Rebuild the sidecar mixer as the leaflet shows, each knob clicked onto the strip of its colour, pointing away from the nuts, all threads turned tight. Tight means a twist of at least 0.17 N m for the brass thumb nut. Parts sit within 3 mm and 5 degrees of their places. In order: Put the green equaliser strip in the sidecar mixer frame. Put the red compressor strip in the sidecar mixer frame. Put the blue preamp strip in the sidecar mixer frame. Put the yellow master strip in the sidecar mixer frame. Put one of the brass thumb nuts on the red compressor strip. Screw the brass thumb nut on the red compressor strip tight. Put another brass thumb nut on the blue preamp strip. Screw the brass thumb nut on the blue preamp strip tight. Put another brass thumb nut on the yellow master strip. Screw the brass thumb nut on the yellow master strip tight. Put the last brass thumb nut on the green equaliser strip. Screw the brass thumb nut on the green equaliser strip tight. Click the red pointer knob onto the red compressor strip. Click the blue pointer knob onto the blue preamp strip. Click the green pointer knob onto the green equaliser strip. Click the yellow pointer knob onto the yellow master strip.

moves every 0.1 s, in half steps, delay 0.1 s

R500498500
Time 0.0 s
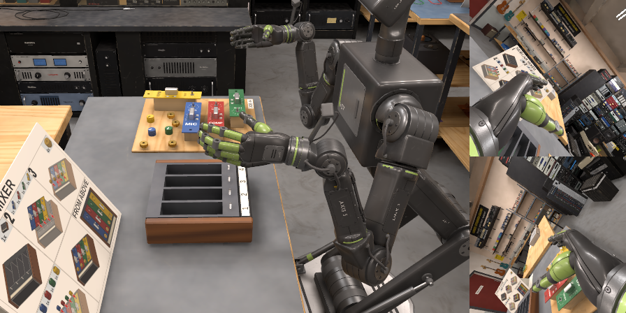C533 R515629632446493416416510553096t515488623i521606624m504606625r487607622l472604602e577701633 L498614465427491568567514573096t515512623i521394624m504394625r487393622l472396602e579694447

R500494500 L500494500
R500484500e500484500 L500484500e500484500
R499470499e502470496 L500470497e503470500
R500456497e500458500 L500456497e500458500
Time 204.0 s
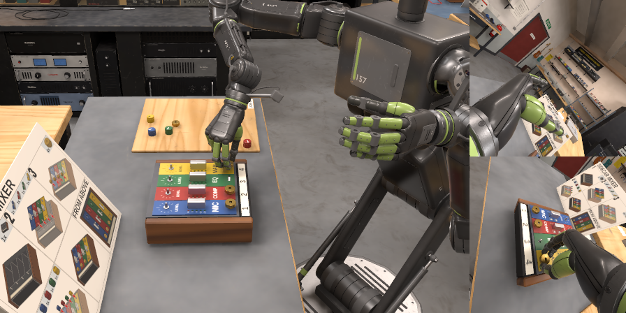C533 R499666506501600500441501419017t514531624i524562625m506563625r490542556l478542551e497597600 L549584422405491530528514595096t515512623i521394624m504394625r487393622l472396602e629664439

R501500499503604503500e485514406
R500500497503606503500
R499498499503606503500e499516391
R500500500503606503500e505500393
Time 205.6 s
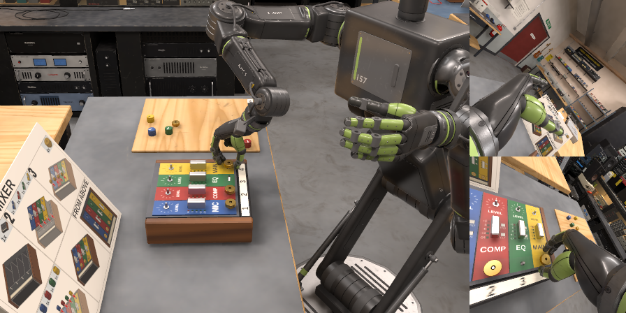C533 R500666505500600500412500547032t515523625i524570626m506570625r490541564l478540558e497592560 L549584421405491530528513595096t515512623i521394624m504394625r487393622l472396602e630664440

R500496503497408500500r500500502
R503498503499394499500e490476584
R503498503499390499500r500499501
R501498501499388499500r500499501e499488606
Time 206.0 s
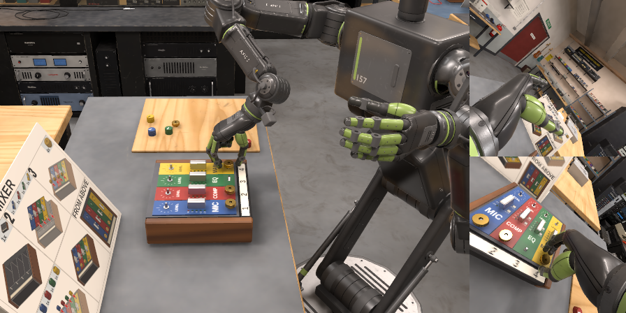C533 R500666505500600500401500484032t515523625i524570626m506570625r490541565l478540559e496588572 L549584421405491530528513595096t515512623i521394624m504394625r487393622l472396602e630664440

R501498501497390500500
R501496501497398500500e511488584
R501496501497408500500
R501496501499418499500
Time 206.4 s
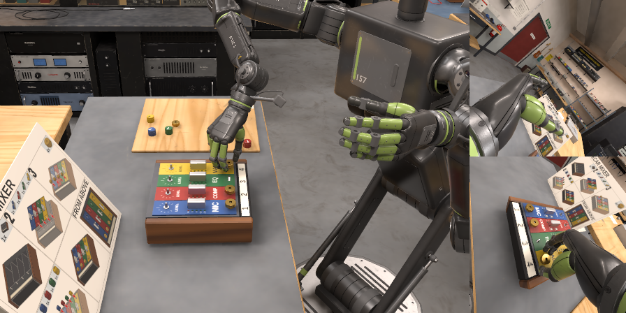C533 R500666505500600501443501418032t515523625i524570626m506570625r490540566l478540559e496586592 L549584422405491530528513595096t515512623i521394624m504394625r487393622l472396602e630664440

R500496500499440499500e510466508
R499496499496458498500e509458486
R500498500499466499500
R500498500500468500500
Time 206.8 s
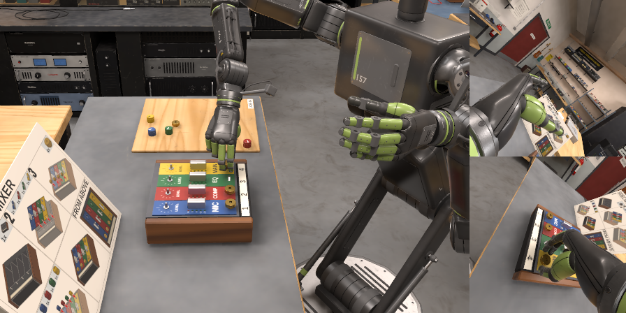C533 R500666505500600500483500402032t515523625i524570626m506570625r490540566l478540559e499579595 L549584421405491530528513595096t515512623i521394624m504394625r487393622l472396602e629664440

R500498500499466501500e499502499
R499498501499464501500
R500498503500456500500e484582533
R503498503500446500500e484600530
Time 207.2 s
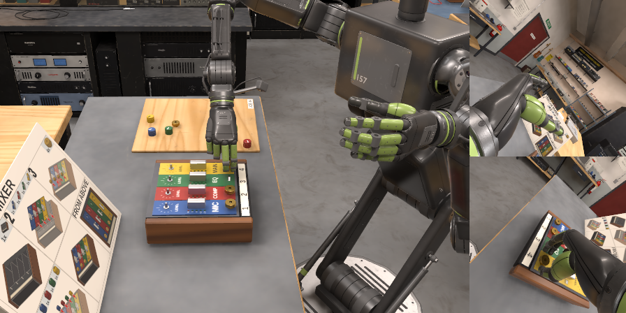C533 R499666505499600500509500400032t515523625i524570626m506570625r490540566l478540559e499578594 L549584421405491530528513595096t515512623i521394624m504394625r487393622l472396602e630664440

R501498504499440499500e488592511
R500496503497434500500t500506500i500494500m500496501e491574490
R500496503499418501500
R501498501499402501500i500494500m500495500
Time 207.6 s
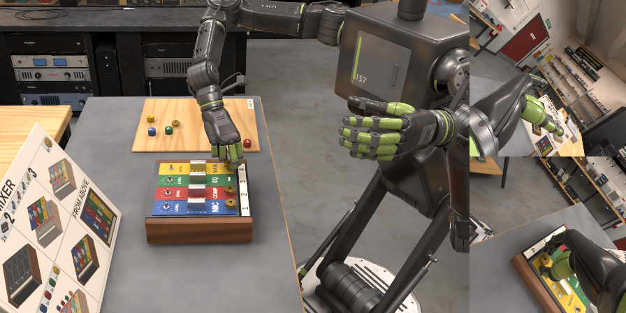C533 R499666506500600500554500416027t515526625i524567626m506569626r490540566l478540559e496597597 L549584422405491530528513595096t515512623i521394624m504394625r487393622l472396602e630664440

R501498499500392500500t500505500i500494500m500494500
R501498501500392500500t500504500i500494500m500494500e495512402
R501498501500412500500t500499500i500499500m500494500
R501498501501444501500t500505498i499497498m500498498r500500499
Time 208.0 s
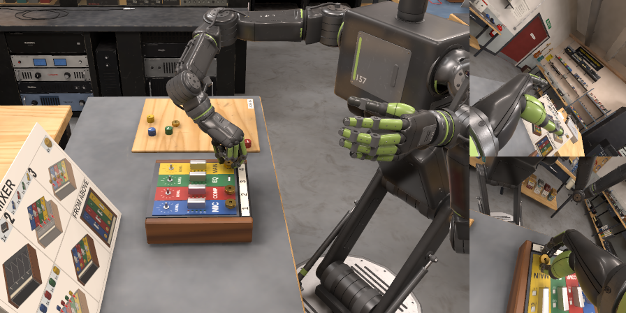C533 R499666505501600499599499484019t516529625i524563626m506563626r490540566l478540559e494604576 L549584421405491530528513595096t515512623i521394624m504394625r487393622l472396602e629664440

R500500503501510501500t500512496i499494497m500497497r500500497l501500498
R500500503501572501500i499494498m500498498e498490564
R501498504501600501500r500500497l501500497
R503498503501604501500m500496499r500500497
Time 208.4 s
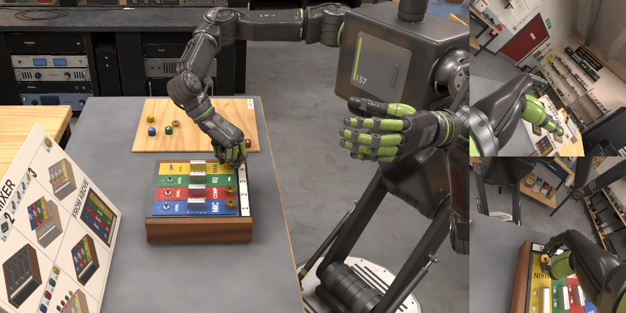C533 R499666506500600501586500449017t513530624i524562625m506563625r490540563l479540557e494603586 L549584421405491530528513595096t515512623i521394624m504394625r487393622l472396602e629664439

R503498500500598500500t503511497i499493498m500495498r500500497l500500498e510478574
R503498500499592501500t504512497m500494498r500500497l500500498e511462557
R503498500499580501500t504514496i498492498r500500497l500500498
R503498500500566500500t504514496l500501498e508458517
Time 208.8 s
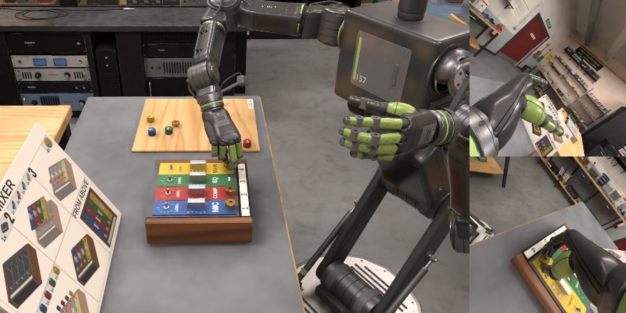C533 R499666506500600501541501409017t514530624i525562625m507563625r490540560l479540555e496598597 L549584421405491530528513595096t515512623i521394624m504394625r487393622l472396602e630664440

R503498500500558500500i498493498r500501498l500501498
R503500500500556500500r500501498l500501498e504472502
R504500502500556500500e502500509
R504500502500558500500e500526506
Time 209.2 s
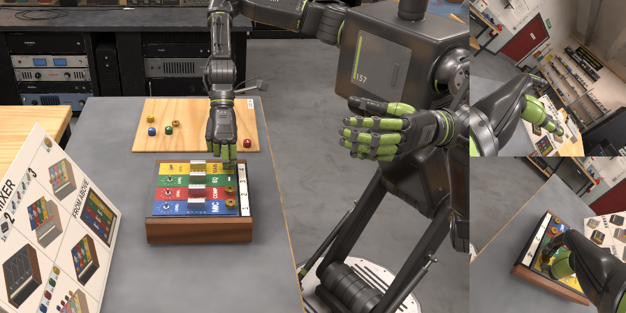C533 R499666506500600500498500400017t514530624i524561625m506562625r490541557l478541552e497590600 L549584421405491530528513595096t515512623i521394624m504394625r487393622l472396602e630664440

R503500500501558499500r499501499l500501499
R503500500503562500500
R503500500501576501500
R503500500501590501500t505514496r500502499
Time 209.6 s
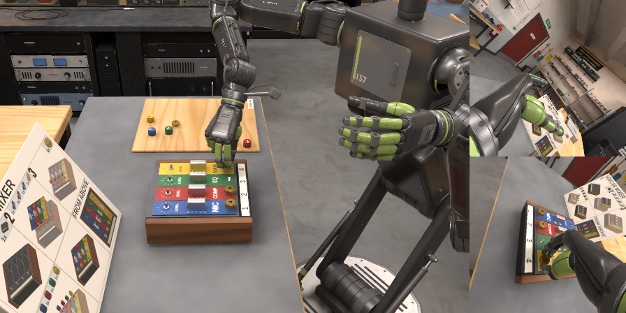C533 R499666506500600500453500412017t514530624i524562625m506563625r490541556l478542551e497594601 L549584422405491530528513595096t515512623i521394624m504394625r487393622l472396602e630664440

R501500501501598501500
R500500500503602500500e488512403
R500500500503606500500
R500500500504606502500
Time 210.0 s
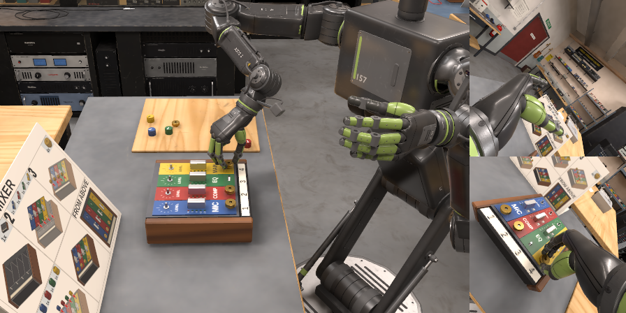C533 R499666505501600499406500466017t515530624i524561625m506562625r490543556l478542551e494598587 L549584422405491530528513595096t515512623i521394624m504394625r487393622l472396602e630664440

R500500500504606502500e505512395
R501500501503604500500t503512497i499494498m500496498e515476400
R501498501503582500500t501504499i500498499m500499499e517460420
R501498501503556500500t500499500i500501500m500501500e516462446
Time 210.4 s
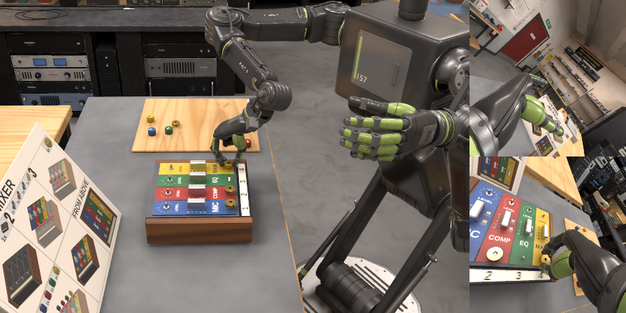C533 R500666505500600499409500541017t515530624i524561625m506562625r490543556l478542551e495599565 L549584421405491530528513595096t515512623i521394624m504394625r487393622l472396602e630664440

R501498501501530499500t501497500i500503500m500503500
R503498503501512499500t501495500i500505500m500504500
Rt501494500i500508500m500506500r500499502l500499501
Rt500497500m500505500r500498506l501498505
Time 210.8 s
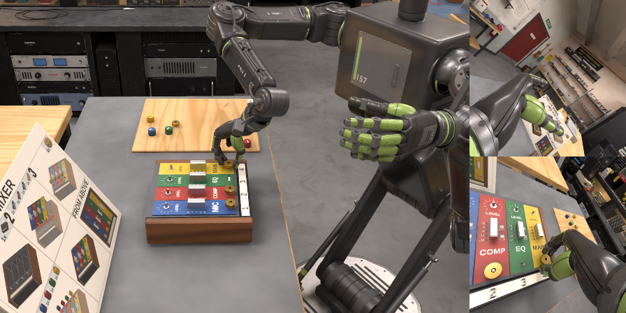C533 R500666505500600500418500557025t515525624i524565625m506566625r490543556l478542551e497594559 L549584421405491530528513595096t515512623i521394624m504394625r487393622l472396602e630664440

R500498503500498500500r500499505l500498504
R500498503500484500500i500501500r500499503l501499506
R500498503500464500500r500498504
R501498504500434500500l501499504e494478538
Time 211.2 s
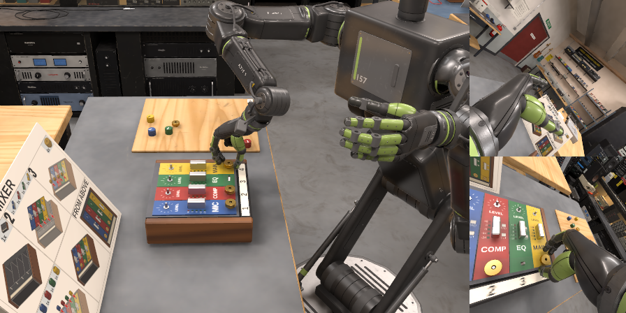C533 R500666505500600500413500550032t515523624i524571625m506571625r490541561l478540557e497594559 L549584421405491530528513595096t515512623i521394624m504394625r487393622l472396602e630664440

R501500504499406499500r500499503l500500502
R503498503499392499500r500500502l500500501e490478587
R503498503499390499500
R503498503499390499500r500501501e500486605
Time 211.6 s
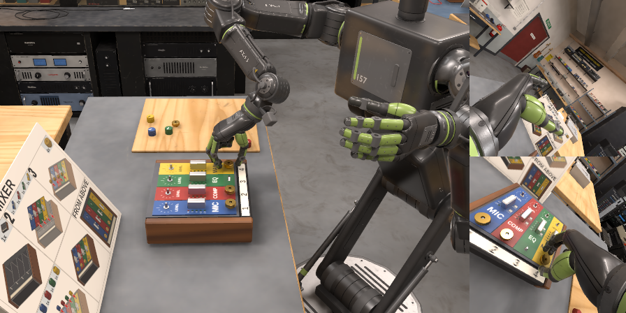C533 R500666505500600501404500471032t515523624i524571625m506571625r490539565l479539560e495589578 L549584421405491530528514595096t515512623i521394624m504394625r487393622l472396602e630664440

R501498501497390500500
R501496501497400500500e511488584
R501498501499410499500
R501496501497422497500e513470529
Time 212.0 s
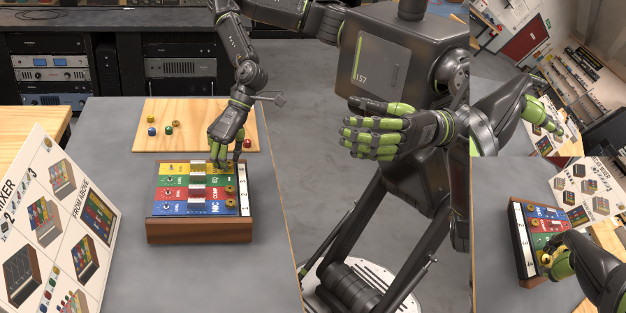C533 R500666506500600502451501413032t515523624i524571625m506571625r490540566l479539560e497585595 L549584422405491530528513595096t515512623i521394624m504394625r487393622l472396602e630664440

R500496500496442498500e511460503
R499496499497458500500
R500496500499464499500
R499496501500464500500e504478486
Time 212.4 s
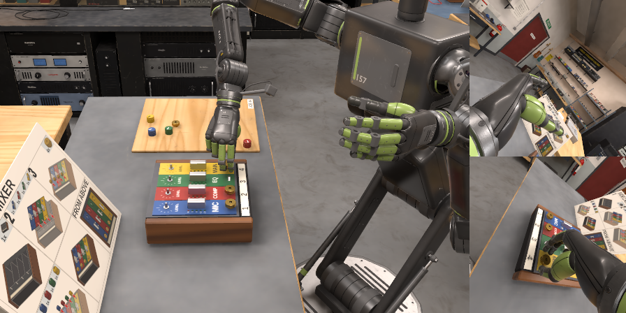C533 R500666505500600500483500401032t515523624i524571625m506571625r490540566l479539560e499579595 L549584421405491530528513595096t515512623i521394624m504394625r487393622l472396602e629664440

R499498501499464501500e496516504
R501500501499460501500e489556526
R501498501500450500500e486586532
R501496501500442500500e486596518
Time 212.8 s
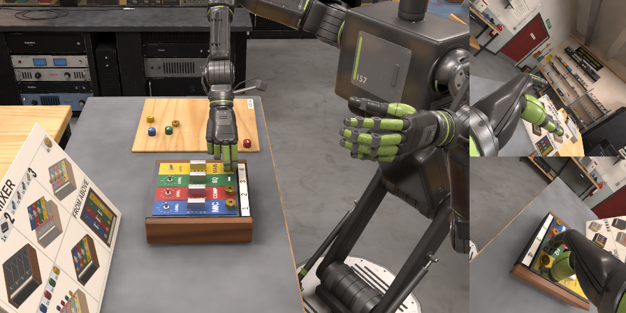C533 R499666505499600500512500401032t515523624i524571625m506571625r490540566l479539560e498582596 L549584421405491530528513595096t515512623i521394624m504394625r487393622l472396602e630664440

R503496503499440499500e490584501
R501498504500432500500t500505500i500495500m500496500
R500498503499412501500
R500498500497398500500i500495500m500496500
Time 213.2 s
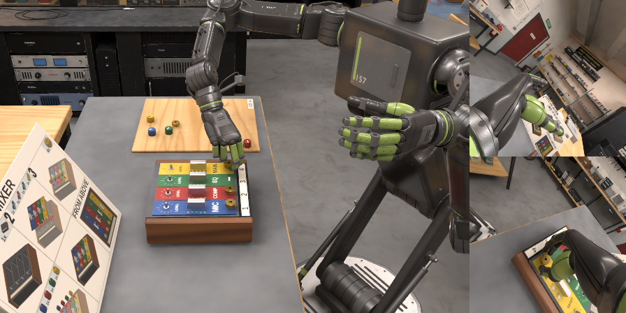C533 R499666506500600501558501419028t515526624i524568625m506569625r490540566l479539560e496599596 L549584422405491530528513595096t515512623i521394624m504394625r487393622l472396602e629664440

R500500500500392500500t500504500i500495500m500496500
R500498500500400500500i500495500m500496500e496510404
R501496501500420500500t500504500i500495500m500496500
R501498501500468503500t500501499i499498499m499500500
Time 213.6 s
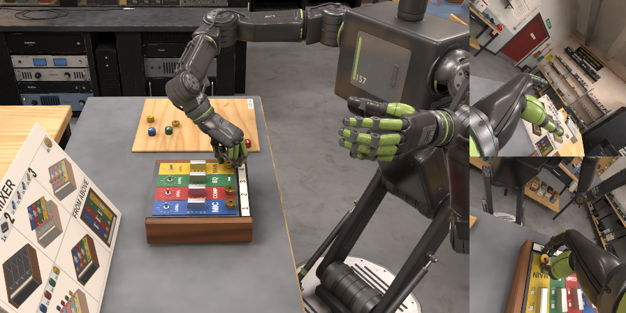C533 R499666505501600500598499481020t516529625i524564626m506564625r490540566l479539560e494604579 L549584421405491530528513595096t515512623i521394624m504394625r487393622l472396602e629664440

R501500501501538501500t500507498i499496498m500498499r500500499l500500499
R501500504501586501500t500513496i499494498m500496498r500500497l500500497e499488576
R501498504501602501500t500510498i499495499m500497499l501500497
R503498500500600500500t502510498m500497499r500500497
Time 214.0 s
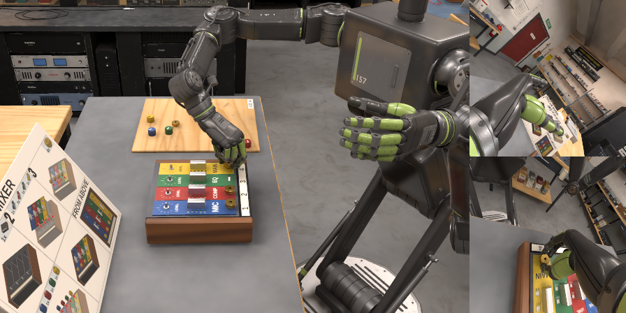C533 R499666506500600501581501442017t513531624i524563625m506564625r490540563l479539557e494602588 L549584422405491530528513595096t515512623i521394624m504394625r487393622l472396602e629664439

R503498500500594500500t503510497i499494498m500495498r500500497l501501498e511480569
R503500500500586500500t504512497i499494498l500500498e510460547
R503500500499574501500t504513496r500500497l500500498
R503500500499562501500r500500497l500500498
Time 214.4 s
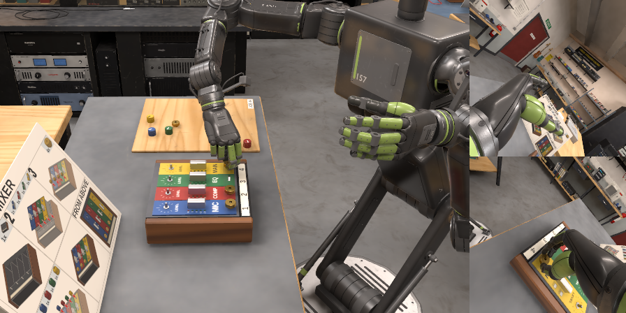C533 R499666506500600501536501407017t514530624i524562625m506563624r490540561l479540555e496597598 L549584422405491530528514595096t515512623i521394624m504394625r487393622l472396602e630664440

R503500500500556500500l500501498e506462503
R504500499501554499500r500501498l500501498e503478500
R504500499501556499500e501510510
R503500500500560500500e498528507
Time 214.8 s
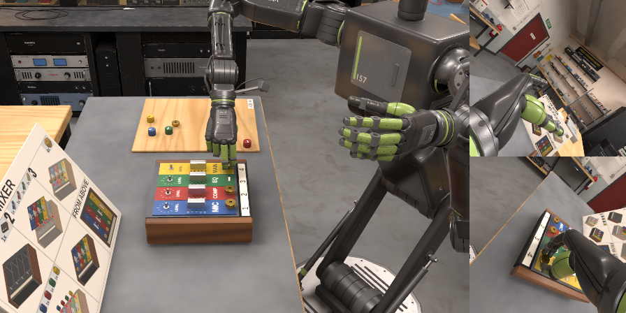C533 R499666506500600501494501400017t514530624i524562625m506563624r490541558l479541553e497590601 L549584421405491530528513595096t515512623i521394624m504394625r487393622l472396602e630664440

R503500500501562501500t504513496r499501499l500501499
R503500500501568501500
R501500499501582501500
R501500499501592501500r500501499
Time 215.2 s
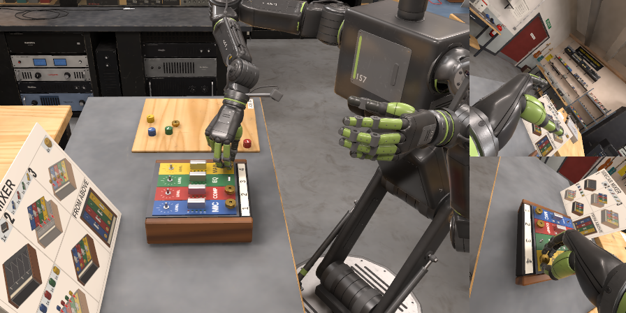C533 R499666506500600500447500415017t514531624i524562625m506563624r490542557l478542552e497596600 L549584422405491530528513595096t515512623i521394624m504394625r487393622l472396602e630664440

R501500499501600501500e486516413
R500500500501604501500
R500500500503606500500t505513496r500501499e496518394
R500500500503606500500
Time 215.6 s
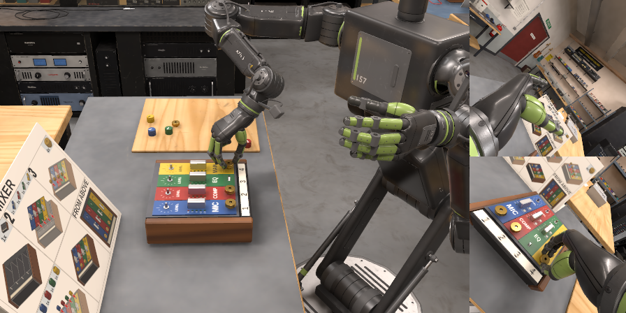C533 R500666505500600499403500474017t514530624i524562625m506563624r490542556l478542551e494600584 L549584421405491530528513595096t515512623i521394624m504394625r487393622l472396602e629664440

R500500500503606500500e510500397 Le501500501
R501500501503596500500t503508498i499496499m500497499e515466409
R501500501504572502500t500501500i500499500m500499500e515456433
R501500501503546500500t500498500i500502500m500502500e512472457
